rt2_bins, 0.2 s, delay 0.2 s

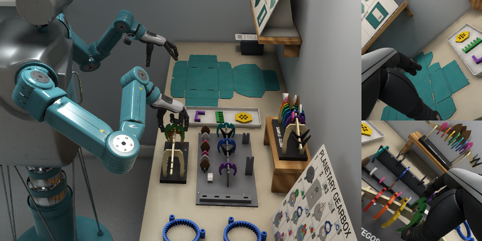R 480 -133 148, 9 -2 -100, 98 -16 9, 41, tips 16 8 124, 15 83 126, 6 45 63. L 471 307 187, 20 0 -98, -98 0 -20, 96, tips 15 12 123, 21 -106 124, 4 -106 125. Base. Camera 361 -1424 1013, 9 84 -54, 99 -11 0

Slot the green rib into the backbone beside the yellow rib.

0 128 128 128 128 128 128 185 128 128 128 128 128 128 128 128 128 128 128 128 128 128 128 0 128 128 128 128 128 128 128 128 128 128 128 128
